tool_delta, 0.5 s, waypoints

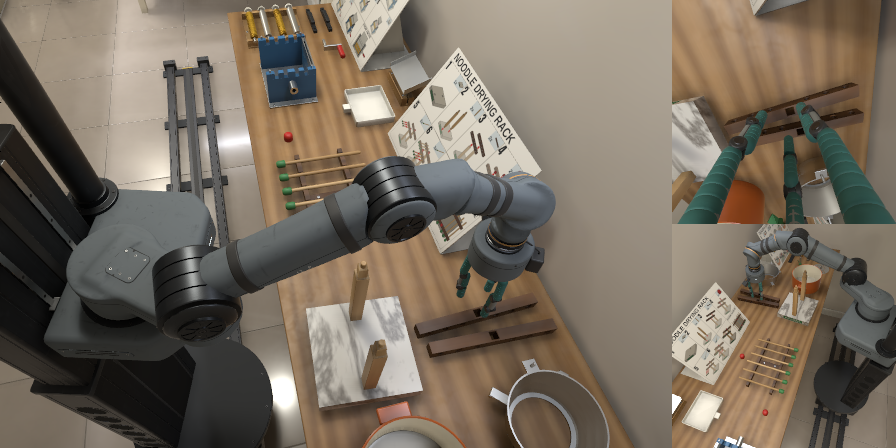R 318 812 398, 6 100 -5, 75 -1 66, 54. Base. Camera 900, 3 82 58, 100 -3 0

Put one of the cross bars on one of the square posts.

R491505538501510492500 B500500500
